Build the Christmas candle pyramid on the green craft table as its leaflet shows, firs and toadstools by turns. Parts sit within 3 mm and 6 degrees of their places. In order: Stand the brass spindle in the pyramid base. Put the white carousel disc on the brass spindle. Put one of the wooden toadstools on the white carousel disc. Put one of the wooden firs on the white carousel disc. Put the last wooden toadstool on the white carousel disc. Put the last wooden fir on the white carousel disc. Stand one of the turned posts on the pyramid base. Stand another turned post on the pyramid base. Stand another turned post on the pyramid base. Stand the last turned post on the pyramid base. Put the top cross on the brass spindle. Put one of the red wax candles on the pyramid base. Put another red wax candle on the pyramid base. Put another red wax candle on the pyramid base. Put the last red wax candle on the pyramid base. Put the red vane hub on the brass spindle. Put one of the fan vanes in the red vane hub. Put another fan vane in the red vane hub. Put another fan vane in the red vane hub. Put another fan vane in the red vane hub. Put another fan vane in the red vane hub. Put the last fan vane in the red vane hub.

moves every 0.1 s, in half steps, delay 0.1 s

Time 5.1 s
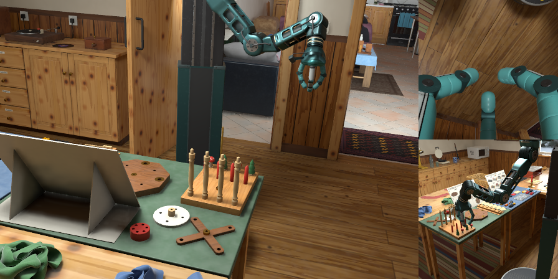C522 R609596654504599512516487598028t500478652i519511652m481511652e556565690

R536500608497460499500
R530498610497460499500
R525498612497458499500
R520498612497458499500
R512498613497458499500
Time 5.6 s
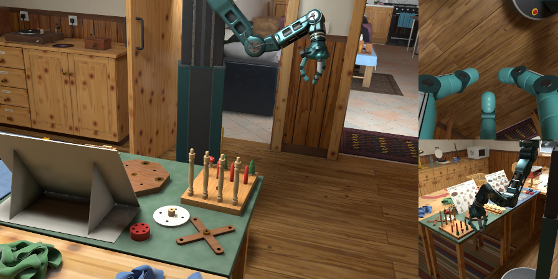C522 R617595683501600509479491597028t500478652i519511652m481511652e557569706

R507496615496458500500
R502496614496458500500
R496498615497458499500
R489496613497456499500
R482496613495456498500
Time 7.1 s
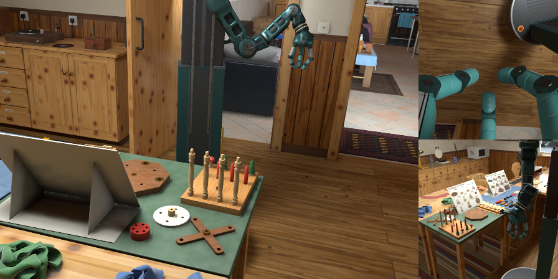C522 R612593735500600501421499562028t500478652i519511652m481511652e547575730

R488498530497486499500
R491498522500490500500
R494500513500494500500
hold
hold
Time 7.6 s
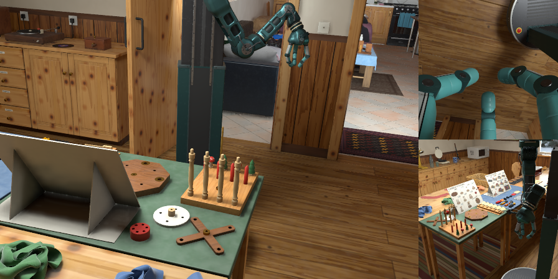C522 R610593740500600500417500555028t500478652i519511652m481511652e545576732

hold
B503500498
B511500490
B523500479
R501500491 B535499467
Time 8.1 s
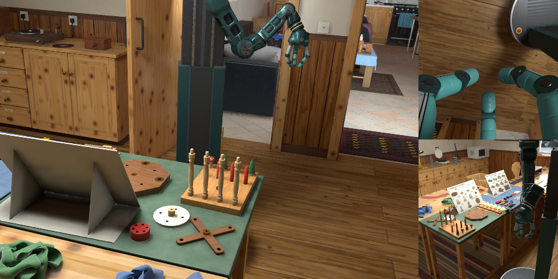C522 R610593734500600499418501558028t500478652i519511652m481511652e545576727

B546498457
B555497450
R497498493 B562497445
R497498497 B566497442
B567496439
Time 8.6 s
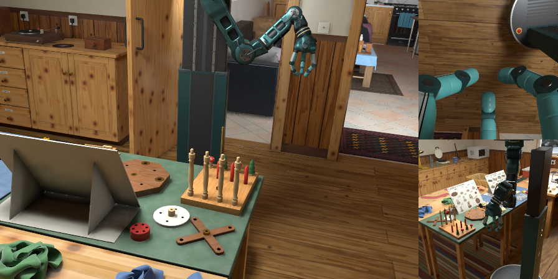C522 R606593684500600500430500572028t500478652i519511652m481511652e541576690

B567496439
B564496443
B558497449
B550498455
B541498464
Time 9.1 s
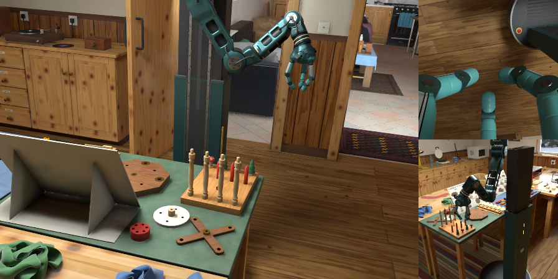C522 R591593631500600500446500584028t500478652i519511652m481511652e529576651

B530499473
B518499485
R503500509 B506499494
B500499491
B499499481
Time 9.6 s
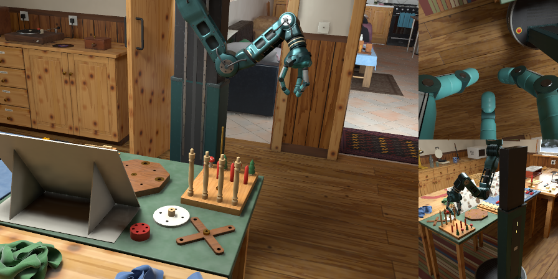C522 R585593618500600500451500587028t500478652i519511652m481511652e524576641

R501500502 B500499467
B500499456
R495500491 B500499447
B500499439
B500499432
